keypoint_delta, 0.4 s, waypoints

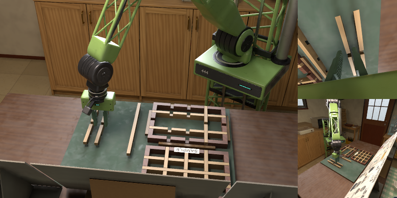R -172 902 1032, 0 100 1, -99 0 11, 27. Camera 954, 0 60 80, 100 0 0

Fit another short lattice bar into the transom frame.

R500533502500501497500501497
